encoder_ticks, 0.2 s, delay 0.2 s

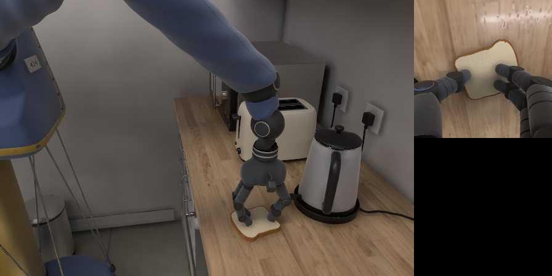R joints -56 138 25 101 -47 17 -31, 762 -457 32, 0 0 -100, -99 14 0, 40, tips 0 -32 177, 15 30 178, -15 30 178. Torso joints 746. Camera 521 -1092 594, 14 88 -45, 99 -16 0
1415,3621,2338,3192,1512,2246,1698,40,0,-32,177,15,30,178,-15,30,178,746

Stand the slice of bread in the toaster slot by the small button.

1418,3617,2335,3202,1514,2241,1692,40,0,-32,177,15,31,178,-15,31,178,746
